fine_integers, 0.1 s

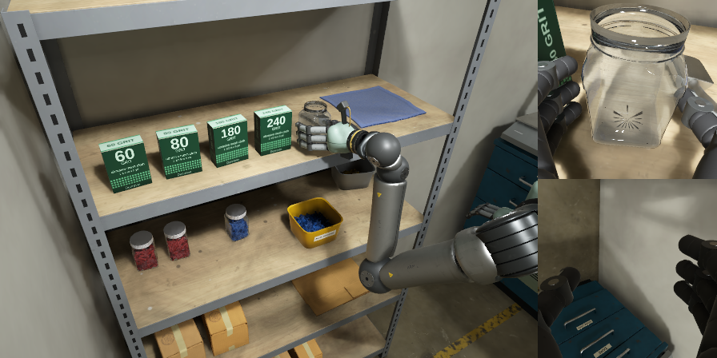R 394 -231 28, 66 0 -75, 74 19 65, 86, tips 0 -53 145, 23 51 146, 0 52 147, -23 52 147. L 591 365 457, 97 16 -20, 16 -99 0, 86, tips 0 53 145, 23 -50 147, 0 -51 147, -23 -51 147. Camera -202 879 957, 74 -35 -58, -43 -90 0
39387,-23063,2797,16006,19474,6084,8637,0,-5254,14491,2303,5146,14641,0,5153,14670,-2303,5152,14669,59117,36521,45726,-23483,-1911,-19153,8579,0,5295,14488,2303,-5039,14701,0,-5054,14686,-2303,-5065,14688

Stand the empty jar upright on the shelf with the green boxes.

39381,-23029,2794,16007,19467,6091,8609,0,-5257,14530,2303,5180,14661,0,5157,14673,-2303,5145,14660,57488,36211,46648,-23500,-1898,-19148,8591,0,5264,14494,2303,-5078,14698,0,-5094,14684,-2303,-5104,14685
